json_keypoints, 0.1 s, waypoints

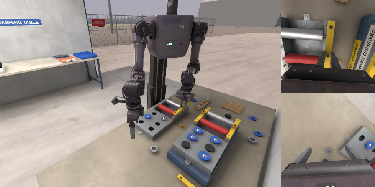R 490 -394 166, 0 0 -100, -93 38 0, 110. L 331 2 94, 0 0 -100, 91 43 0, 19. Base. Camera 961 -511 619, -84 27 -48, 31 95 0
{"right": {"points": [490.1, -394.5, 285.6, 550.2, -418.7, 165.5, 429.7, -369.7, 165.7]}, "left": {"points": [330.6, 1.2, 213.5, 348.5, 9.8, 93.6, 313.3, -6.7, 93.5]}, "base": [0.0, 0.0, 0.000]}

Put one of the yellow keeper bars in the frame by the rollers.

{"right": {"points": [489.5, -394.6, 285.5, 549.8, -419.7, 165.7, 430.1, -368.9, 165.4]}, "left": {"points": [330.4, 1.9, 215.1, 340.0, 6.9, 95.2, 321.8, -1.9, 95.0]}, "base": [0.1, 0.0, 0.000]}
